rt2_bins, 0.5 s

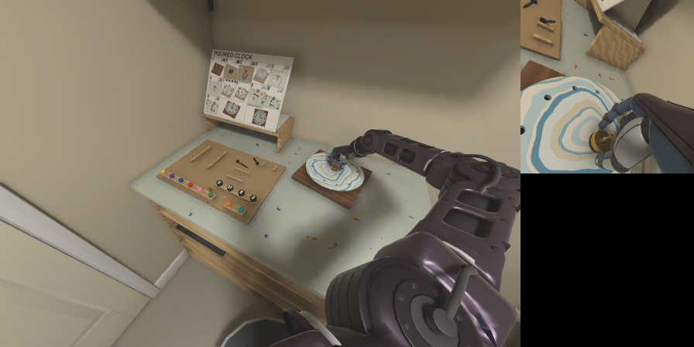R 392 -602 62, 0 1 -100, 97 -22 0, 16, tips 5 20 104, 21 58 105, 6 38 58, -9 35 52, -18 34 47. Base. Head -34 44. Camera 118 -50 530, 60 -40 -69, -56 -83 0

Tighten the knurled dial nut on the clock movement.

0 128 128 128 128 128 128 255 138 138 128 123 117 126 128 128 128 128 128 128 128 128 128 128 128 128 128 128
